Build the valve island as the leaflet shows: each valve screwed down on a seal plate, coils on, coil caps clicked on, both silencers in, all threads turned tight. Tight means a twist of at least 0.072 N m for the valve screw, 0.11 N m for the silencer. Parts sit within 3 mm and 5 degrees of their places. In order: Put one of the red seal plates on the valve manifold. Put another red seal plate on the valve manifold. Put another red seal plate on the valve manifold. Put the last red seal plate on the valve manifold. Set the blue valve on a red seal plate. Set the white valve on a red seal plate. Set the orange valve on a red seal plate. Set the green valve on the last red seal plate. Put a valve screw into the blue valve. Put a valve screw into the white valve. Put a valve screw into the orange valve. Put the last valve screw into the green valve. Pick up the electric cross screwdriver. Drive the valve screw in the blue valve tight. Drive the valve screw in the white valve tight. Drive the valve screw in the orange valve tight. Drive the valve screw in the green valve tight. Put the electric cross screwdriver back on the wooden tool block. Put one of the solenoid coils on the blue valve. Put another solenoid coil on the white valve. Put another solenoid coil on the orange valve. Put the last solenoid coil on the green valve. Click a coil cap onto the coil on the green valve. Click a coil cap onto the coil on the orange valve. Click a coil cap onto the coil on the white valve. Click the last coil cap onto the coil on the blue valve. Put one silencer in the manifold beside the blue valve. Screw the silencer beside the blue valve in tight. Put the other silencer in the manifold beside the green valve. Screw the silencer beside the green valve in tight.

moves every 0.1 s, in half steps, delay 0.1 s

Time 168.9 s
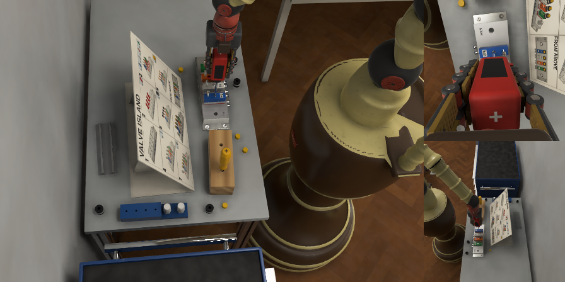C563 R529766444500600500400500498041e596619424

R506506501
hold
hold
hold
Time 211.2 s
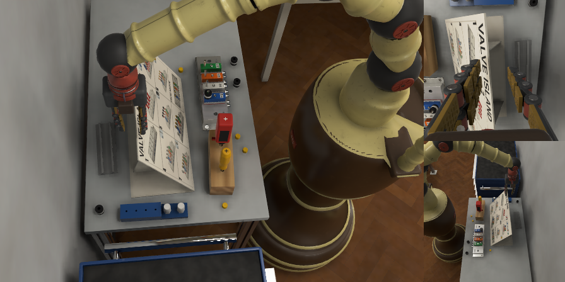C563 R467745378500600501401501489038e563634398

R434530422
R438544427
R443558433
R450572443
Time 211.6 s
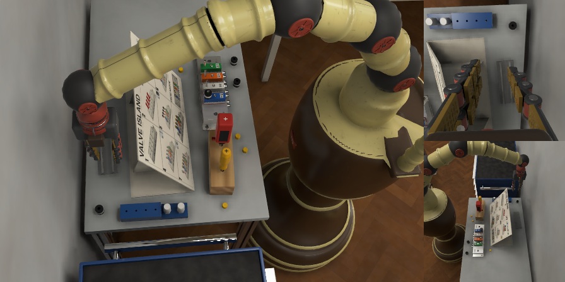C563 R454755361501600501401501489038e549650389

R457582450
R467594463
R476602473
R484606484
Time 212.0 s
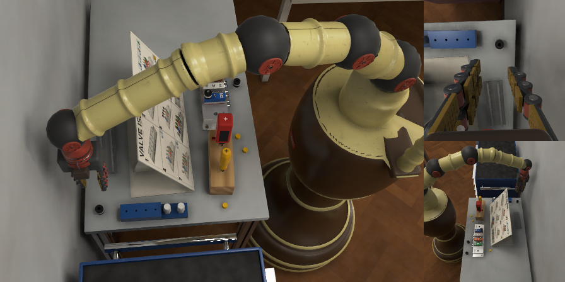C563 R445775352501600501401501489038e540668382

R492606491
R497606497
R501600502
R502578506
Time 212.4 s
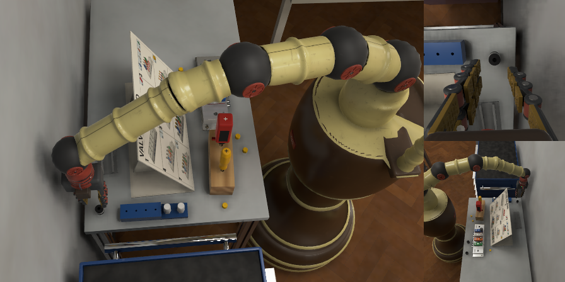C563 R444795350501600501401501489038e536679380

R502552506
R504524505
hold
hold
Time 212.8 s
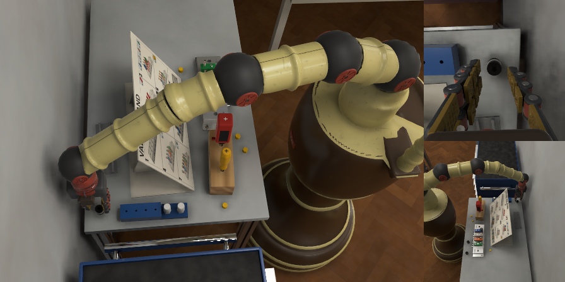C563 R444805350500600501401500489038e534687380

hold
hold
hold
R501496504
hold
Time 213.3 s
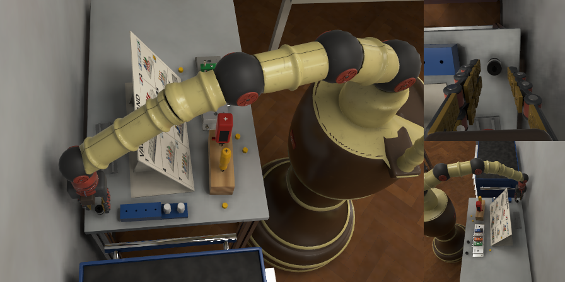C563 R444805350500600500401500489038e534687380

hold
hold
R503510503
R501526504
R504534505
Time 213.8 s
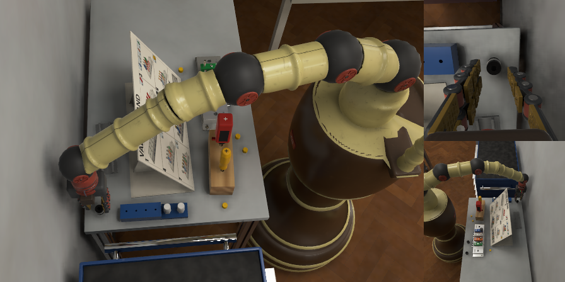C563 R444806350500600500401500489038e534687380

R501530502
R504520502
R504510502
R503498503
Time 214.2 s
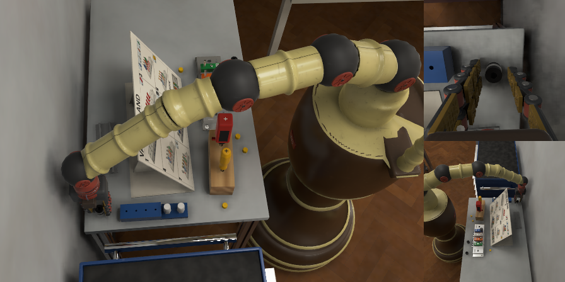C563 R444814351500600500401500489038e532693379

hold
R503496503500500500482
hold
hold
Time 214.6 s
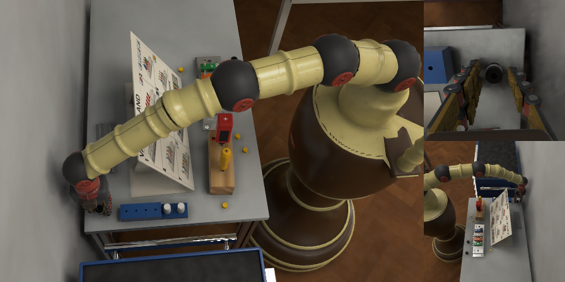C563 R444814351500600500401500489038e532693380

hold
hold
hold
hold
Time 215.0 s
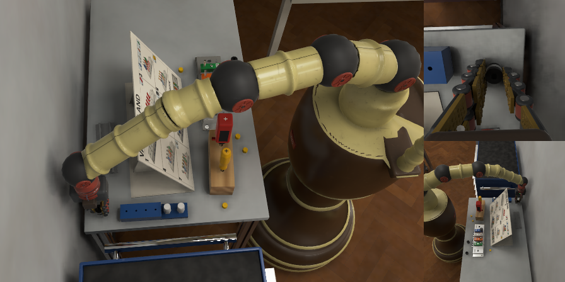C563 R444814351500600501401500489023e532693380

hold
R503472503500500500492
R503444503
R501410502
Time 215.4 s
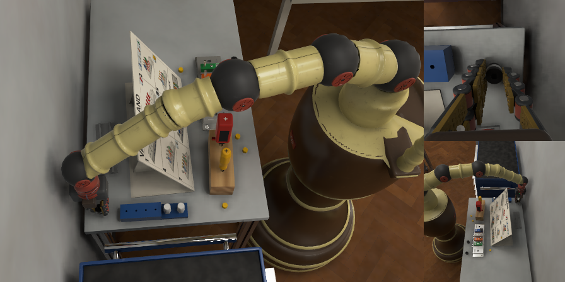C563 R444811351500600501401500489023e532692380

R504394502
R504382502
R505384503
R506386508499500498504
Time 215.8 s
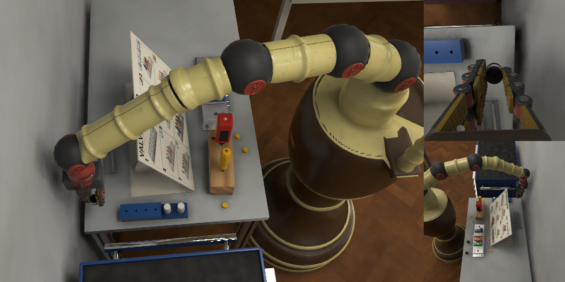C563 R444786351499600500401499489022e537674381

R510388512
R518388522
R527392532
R535398546
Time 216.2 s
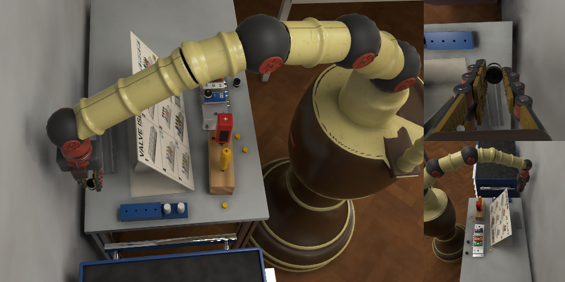C563 R447763355499600500401499489022e544659385

R545410558
R553424571
R558438577
R563452583
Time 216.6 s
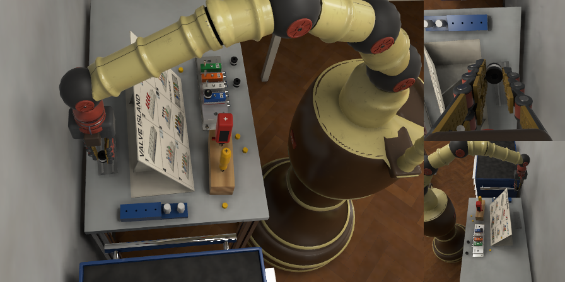C563 R457747368499600499401499489022e555642393

R568466586
R569478591
R569488591
R569498591503502497500
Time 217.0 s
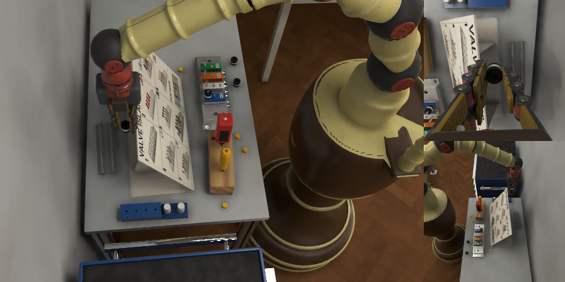C563 R471742387499600499401499489022e568630403

R569506591
R569514591
R569518591
R568522589
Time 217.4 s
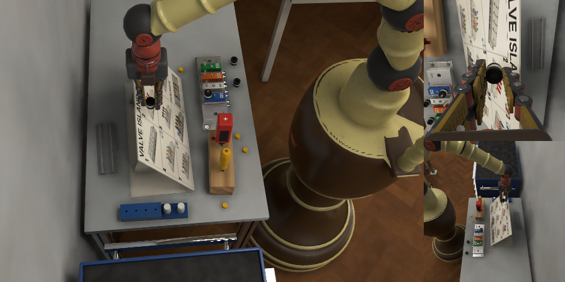C563 R484745403500600500400500490022e575625408

R567526588
R567534585
R566538583
R564542582
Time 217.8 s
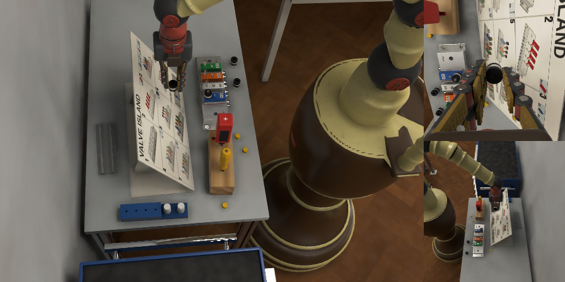C563 R498752421500600500400500490022e583622416

R563544580
R562550579
R559554575
R557562572
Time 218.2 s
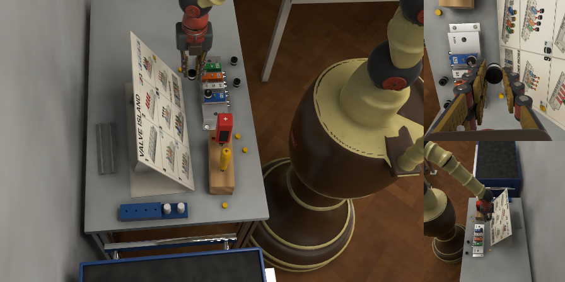C563 R512764441500600500400500490022e587622424

R553570565
R544576554
R534576542
R519562523
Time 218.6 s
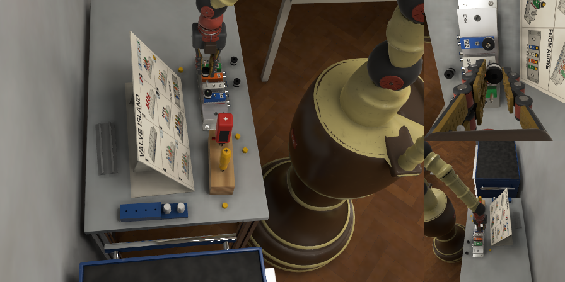C563 R521778452500600500400500490022e584626430

R508542506
R502518499
hold
hold
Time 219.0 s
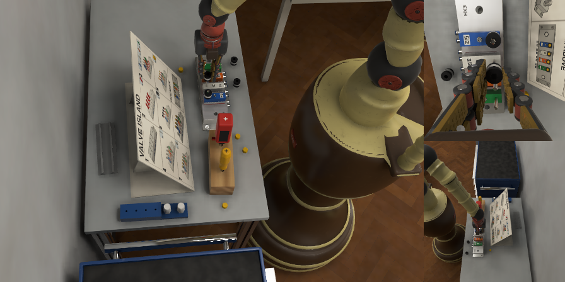C563 R522786454500600501400500490022e579631433

hold
hold
R502498499
R502498496
R502498496
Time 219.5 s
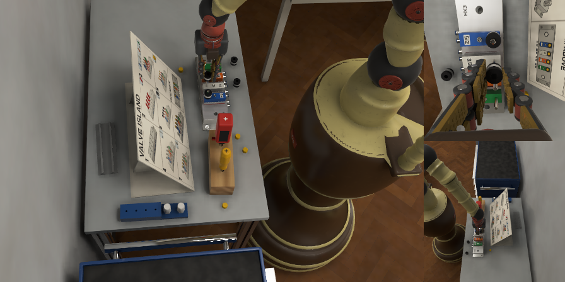C563 R522786454500600501400500490022e579631433

hold
hold
R503502497
R503508497
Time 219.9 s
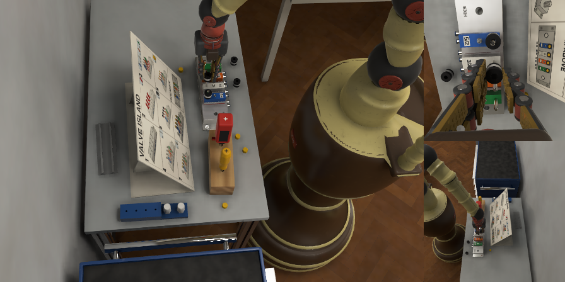C563 R522787453500600501400500490022e579631433

R503512497
R502512499
hold
R503500500
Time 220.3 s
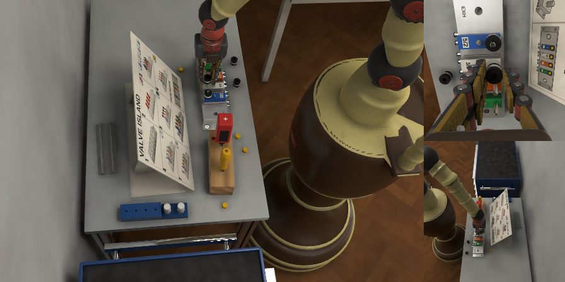C563 R522790453500600501400500490022e577633434

hold
R503498497
hold
hold
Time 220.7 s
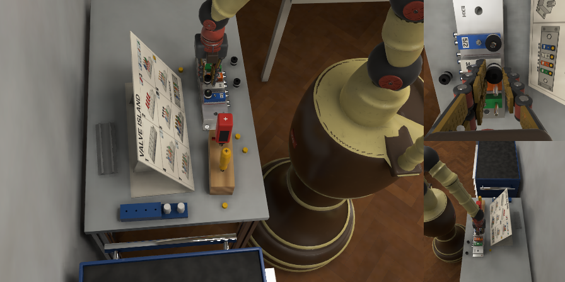C563 R522790453500600501400500490022e577633434

R502516499
R502534499
R503534497
R502520499
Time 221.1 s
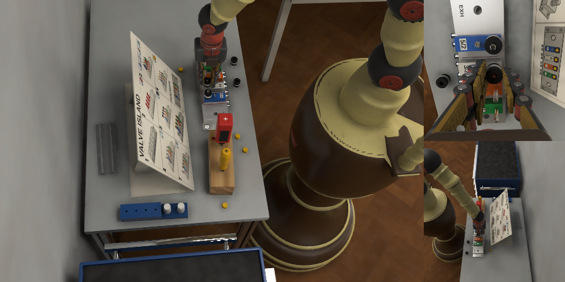C563 R522795453500600501400501490022e573636435

R503506497
hold
hold
hold
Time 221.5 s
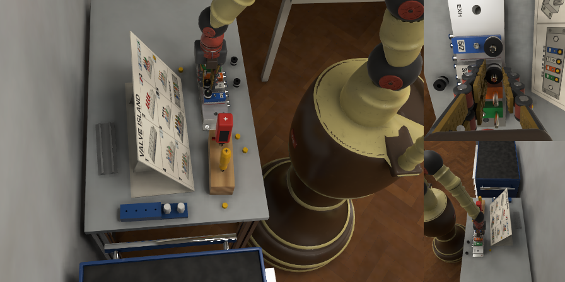C563 R522796453500600501400500490022e573637435

R502500499500500500510
R502500499500500500509
hold
hold
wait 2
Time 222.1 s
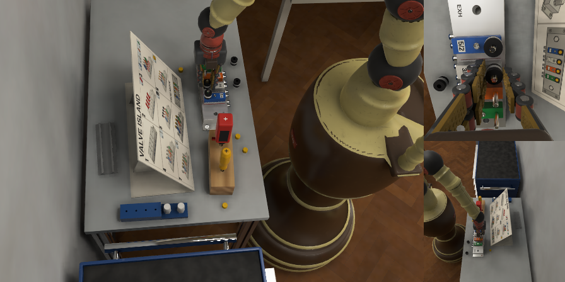C563 R522797453500600501400501490030e572637435

hold
hold
hold
hold
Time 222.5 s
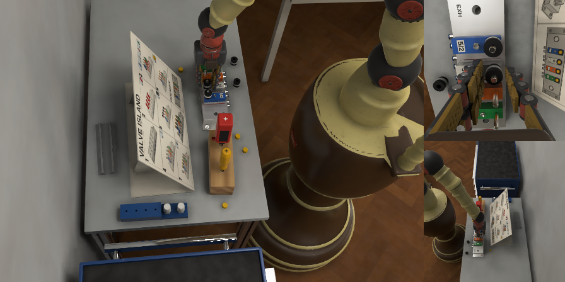C563 R522797453500600501400500490031e573637435

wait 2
R502480499
R504458499500502500500
R506426501500504500500
R513408503500512500507
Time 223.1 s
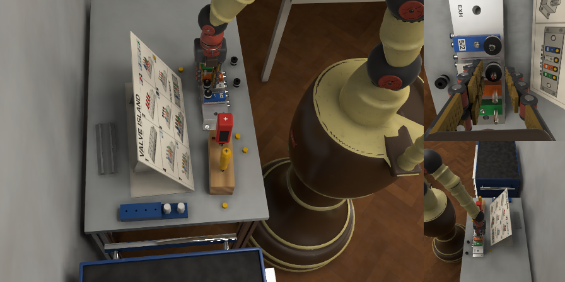C563 R522793453500600501400500491031e575635434

R527416511500534500500
R542440520499556498500
R552480525499568498500
R554514528499572498500
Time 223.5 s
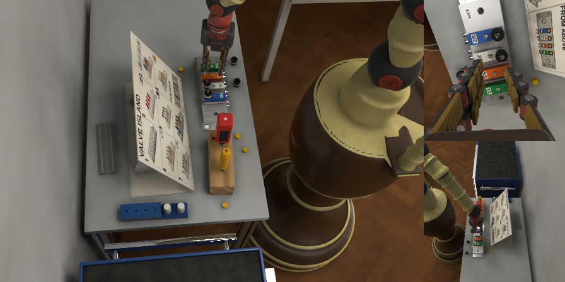C563 R528776456500600500402500520032e589624432

R554540528499572498500
R554554528500572500500
R554564528500572500500
R556572527500572500500
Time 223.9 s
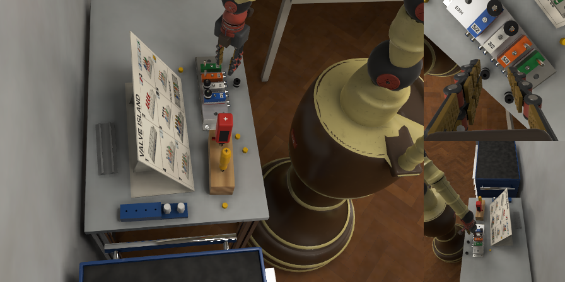C563 R539786463500600499427500568038e588628439

R550574523502564499500
R542570517502552499500
R526554510503532500500
R513534503503514500500
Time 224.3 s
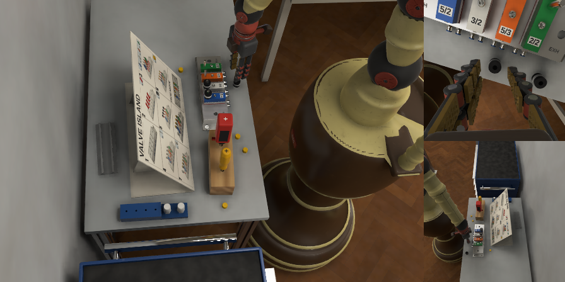C563 R549802468500600499462501593038e583637447

R504514499
hold
hold
hold
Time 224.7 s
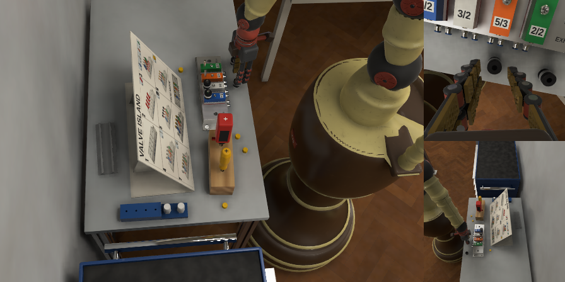C563 R549805468500600500465500594038e581638447

hold
hold
R502496499
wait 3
R502520499
R502542499
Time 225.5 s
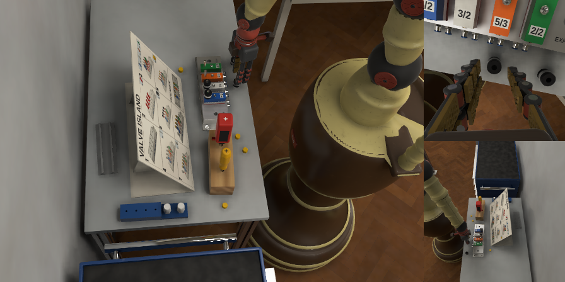C563 R549805468500600500465500594038e581639448

R502544499
R502526499500500503500
R503510497
hold
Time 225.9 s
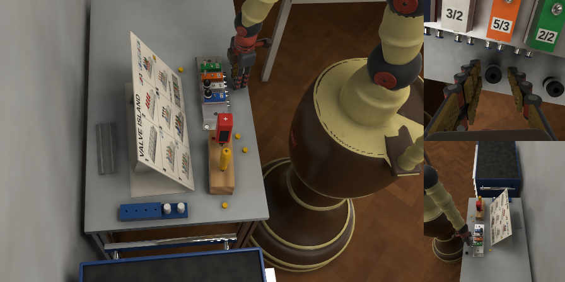C563 R549813468500600500465500594038e577645450

hold
R502496499500500500482
hold
hold
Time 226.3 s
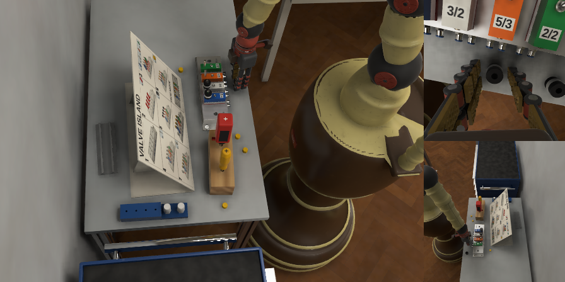C563 R549814468500600499465500594038e577645451

hold
hold
hold
hold
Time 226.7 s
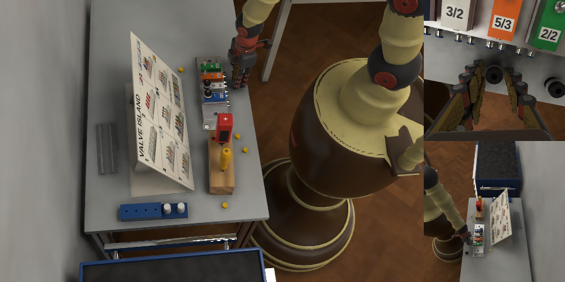C563 R549814468500600499465500594023e577645451

hold
hold
R502498499500500500497
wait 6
R502480499500500500493
R496460498501494502500
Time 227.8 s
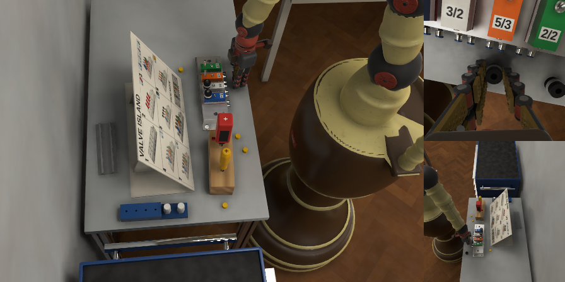C563 R549813468500600499465501594022e577645451

R481436495501474502493
R465422492500452500504
R453422490500436497500
R447432489500428500500
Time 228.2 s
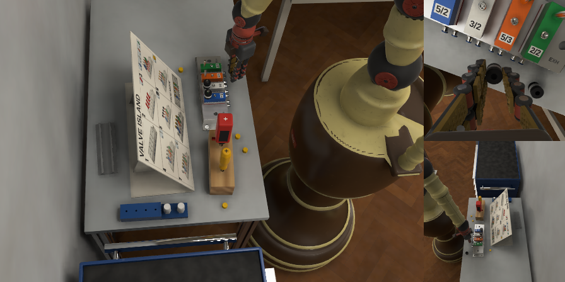C563 R543798467500600500438500579022e582635444

R446442490500426500500
R446448490500426500500
R446456490500426500500
R447462489500426500500
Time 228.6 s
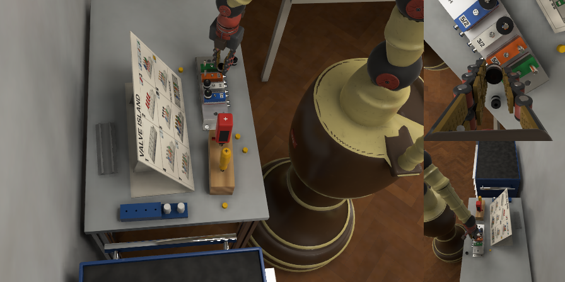C563 R532788465500600500409500541022e583631440

R451470491498432501500
R460480492498442501500
R474500493498462501500
R487514497501482502500
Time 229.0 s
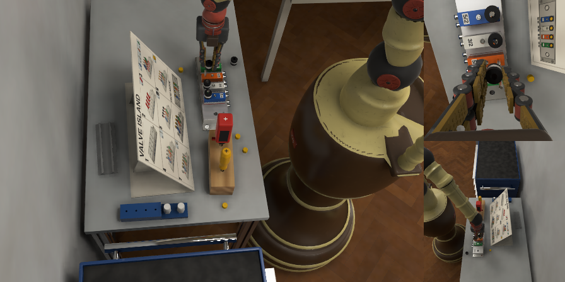C563 R522784463500600500400500495022e580631438

R499512498501494502500
hold
hold
hold
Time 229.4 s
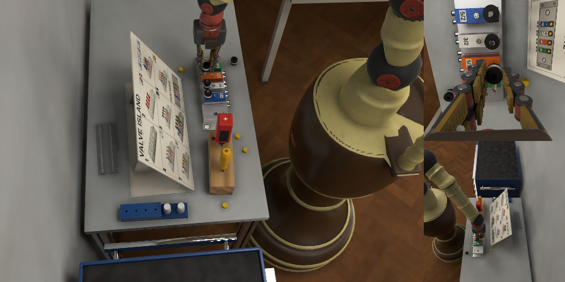C563 R521786463500600500400500490022e578632438

hold
R502502499
R503508497
R503512497
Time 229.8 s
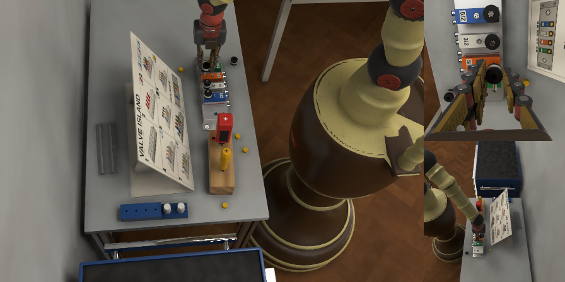C563 R521787463500600500400500490022e578633438

R502510499
R502504499
hold
hold
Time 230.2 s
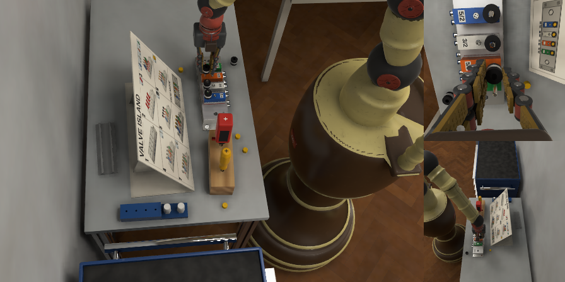C563 R521789463500600500400500490022e577634439

hold
hold
R502518499
R502536499
R502534499
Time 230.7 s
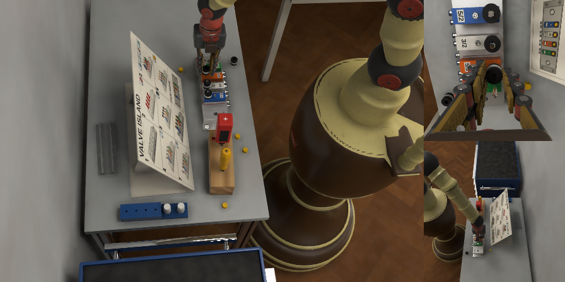C563 R521793463500600500400500490022e574637440

R502518499
R504506499
hold
R503498497
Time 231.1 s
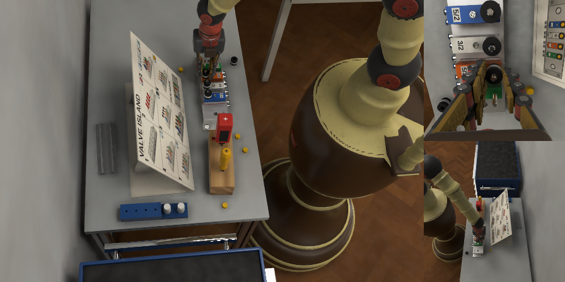C563 R521796463500600500400500490022e573638441

hold
R502498499500500500510
R502498499500500500509
hold
hold
